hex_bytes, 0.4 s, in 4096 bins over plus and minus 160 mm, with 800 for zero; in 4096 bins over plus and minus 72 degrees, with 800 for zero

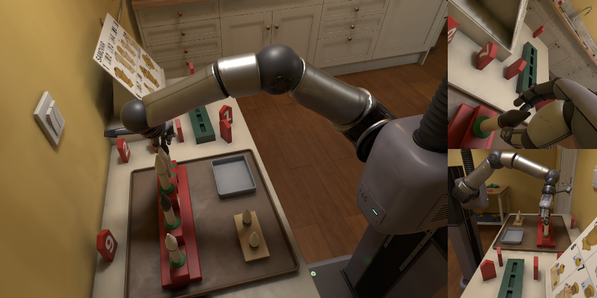R -198 519 574, 0 100 0, 15 0 99, 31, tips 13 18 104, 20 61 105, 5 61 105, -8 34 55. Base. Camera 666, -4 68 73, 100 6 0

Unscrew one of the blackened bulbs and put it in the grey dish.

8037FC81C8008008009DB800800800800800800800800800800800800800800800
